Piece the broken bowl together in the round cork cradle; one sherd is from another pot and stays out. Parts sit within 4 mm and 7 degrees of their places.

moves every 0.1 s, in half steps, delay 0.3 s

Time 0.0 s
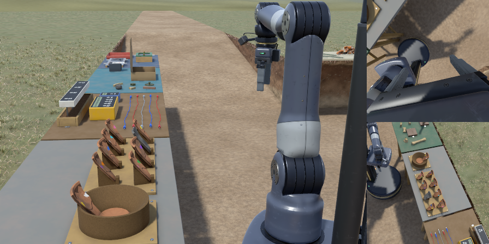C516 R565565578500600500535500594110e570510495

hold
R500494500
R500484500e500484500
R500468500e500466500
R500456500e500458500
R500450500e500460500
R500452500e500460500
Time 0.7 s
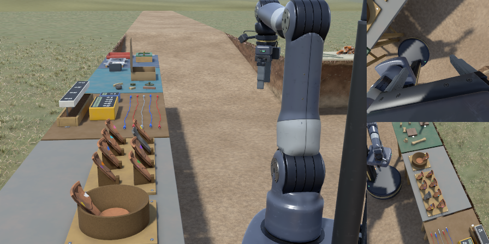C516 R565563578500600500535500594110e570509495

R500458500e500460500
R500460500e500460500
R499460499e500460500
R499462499e500460500
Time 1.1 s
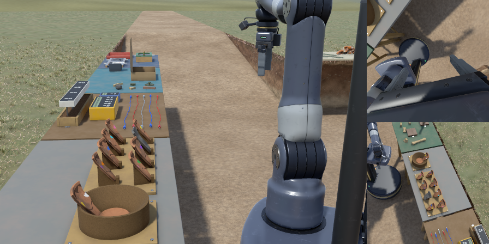C516 R565552578500600500535500594110e570500495

R500462500e500460500
R500466500e500460500
R500480500e500466500
hold
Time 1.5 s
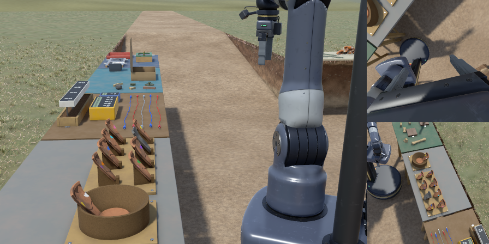C516 R565543578500600500535500594110e570491495

hold
hold
hold
hold
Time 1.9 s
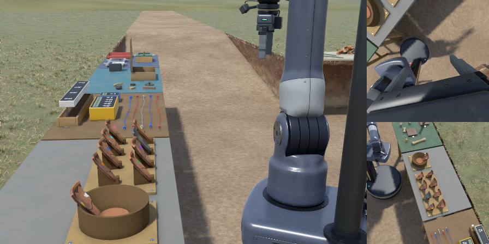C516 R565540578500600500535500594110e570485495

B501499501
B503494503
B507487507
B511479511
B515473515
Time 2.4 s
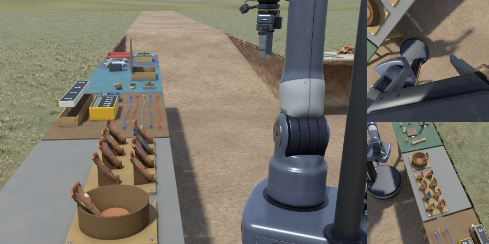C516 R565540578500600500535500594110e570485495

B519466519
B523460523
B525456525
B528451528
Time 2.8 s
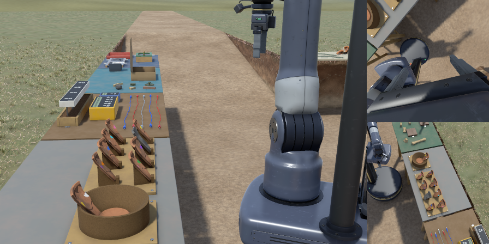C516 R561540587500600501532500595110e568485504

B531447530
B533443532
B534441534
B534440534
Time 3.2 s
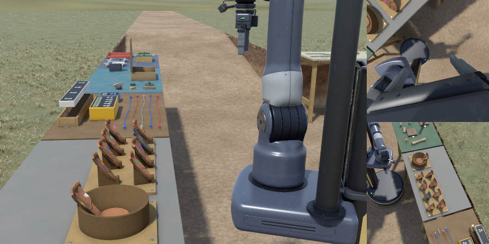C516 R549540606500600500525500597110e563485524

B535439535
B535440534
B535441534
B533443532
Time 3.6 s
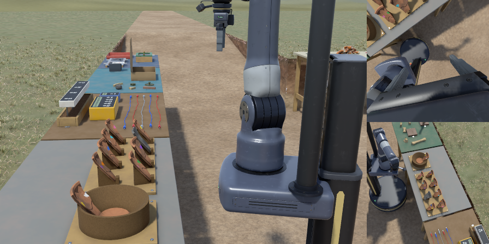C516 R531540631500600500515500599110e554485551

B532445531
B530448529
B527453527
B523459524
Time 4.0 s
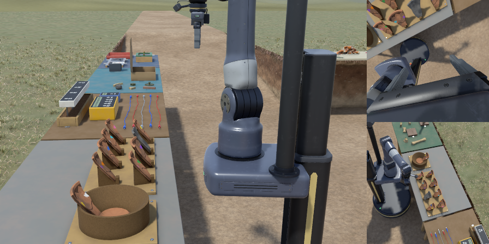C516 R510540655500600500505500600110e541485577

B520464521
B517469517
B513476513
B509483509
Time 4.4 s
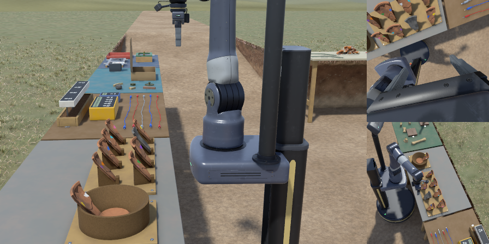C516 R492540672500600500496500600110e529485596

B505491505
hold
hold
hold
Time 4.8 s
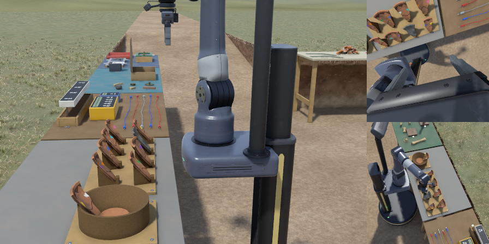C516 R482540680500600500492500600110e523485606

hold
hold
R490512501500498500460
R477524503501496499460
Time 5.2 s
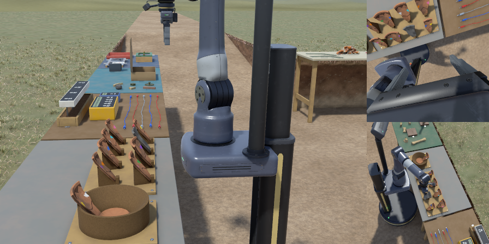C516 R482540680500600500492500600110e522485607

R469540505500486494460
R466552505499476493460
R466558505500470492460
R469556505500466492460
R470556504499464490460
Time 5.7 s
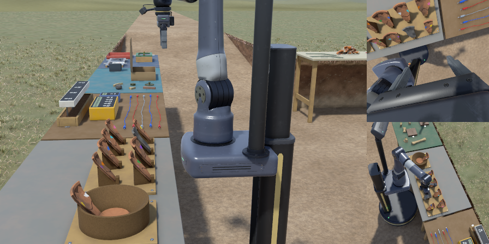C516 R478545681501600500487500599091e520485609

R470556504497466489466
R470556504496466490500
R473556504496466490500
R473556504496464490500
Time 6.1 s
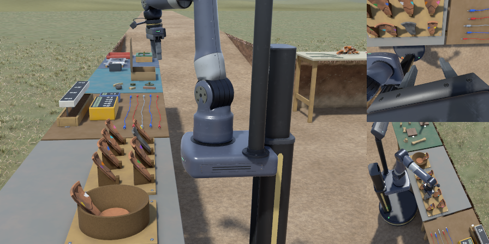C516 R471557682508600501463502593055e515486615

R473556504496464490500
R473556504494466491500
R473556504494466491500
R473556504493466490500
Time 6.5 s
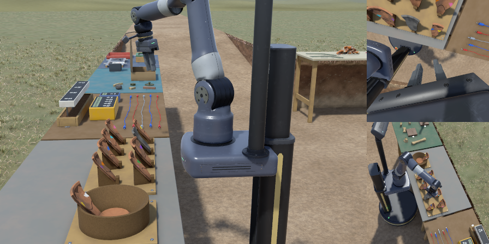C516 R464570683517599501440509580030e507489622

R476556504493466490500
R476558504492466489500
R475556503492466489500
R473556504490468490500
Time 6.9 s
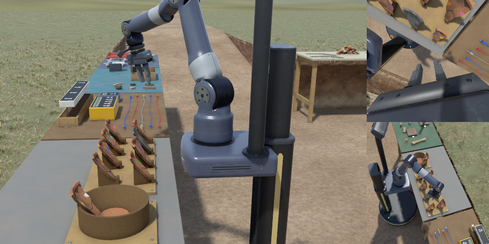C516 R458583684524597502423518561030e498493628

R473558504490468490500
R473558504490466490500
R475556503490468490500
R476556504487468490500
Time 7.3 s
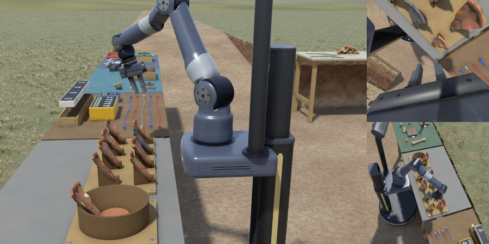C516 R452595685532595502412528538030e488500634

R476556504487468490500
R476558504489472491500
R476558504490476493500
R486548503494486494500
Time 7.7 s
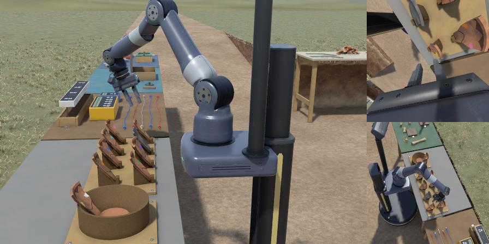C516 R446608687539592503408538512030e478509640

R494536500499494499500
R500518500
hold
hold
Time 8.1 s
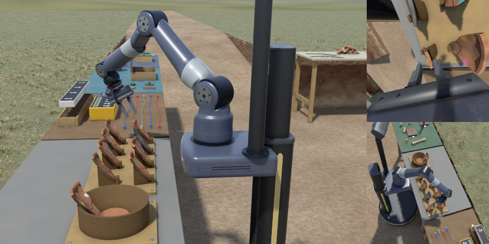C516 R441620688544590503411544493030e470519644

R501498499
hold
hold
R501498499
hold
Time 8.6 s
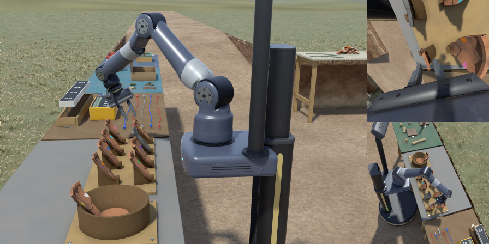C516 R441623688544590504410544493030e469520644

R503498497
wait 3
R508512503
R517526506
R518532504
R516528502
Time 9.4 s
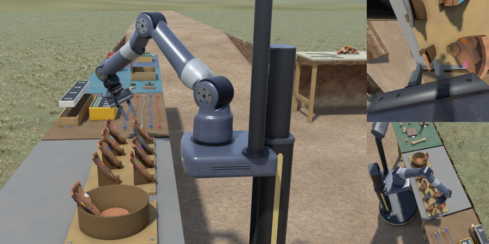C516 R441623687544590504410544493030e469520644

R514522500
R511516500
hold
hold
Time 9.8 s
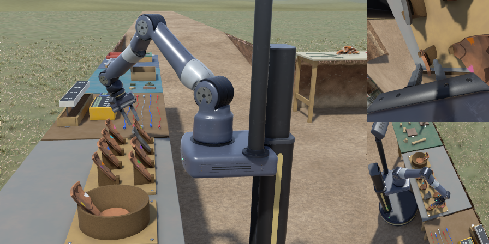C516 R444629688544590504410544493030e469522646

R501498499500500500470
hold
hold
hold
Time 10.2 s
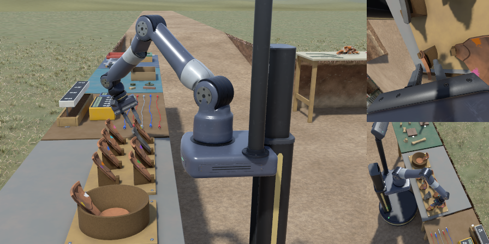C516 R446631689544590504410544493030e469523647

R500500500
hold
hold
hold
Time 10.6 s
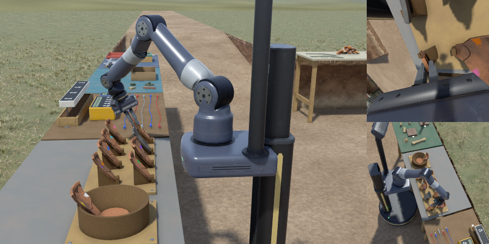C516 R446631689544590504410544493008e469523647

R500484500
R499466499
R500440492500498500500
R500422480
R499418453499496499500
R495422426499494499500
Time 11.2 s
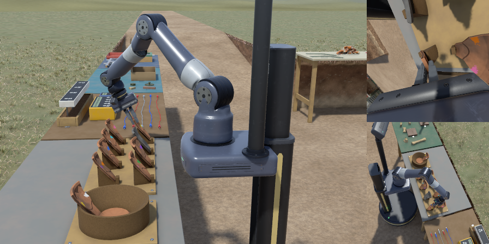C516 R446628689544590504410544493008e470521646

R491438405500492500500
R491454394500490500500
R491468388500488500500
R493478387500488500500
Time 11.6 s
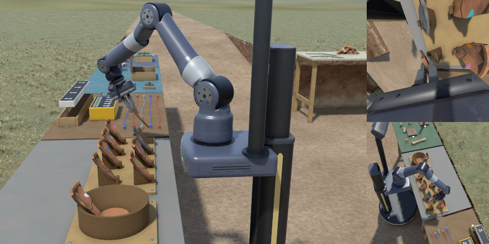C516 R445611679544590505411544490008e475510637

R491486385499488499500
R491490385499488499500
R490494384500488500500
R491498383500488500500
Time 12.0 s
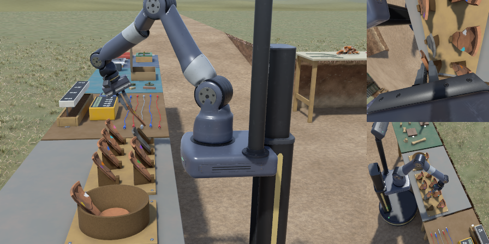C516 R443604655543590509412544482007e479501622

R491500385497488500500
R491500385497488500500
R490500384500488500500
R490500381500490500500
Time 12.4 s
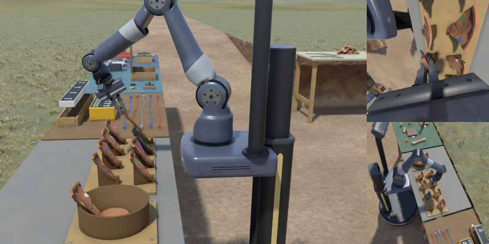C516 R441602630542590514414544474007e480497609

R491500383500490500500
R491500385499488501500
R490500387497488500500
R490500384499488499500
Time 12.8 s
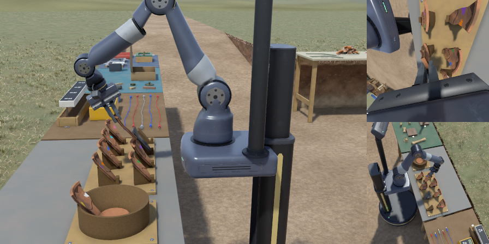C516 R439602604541590517417544466007e480497598

R491500385500488500500
R490500384499488501500
R491500385500488500500
R490500384499488499500
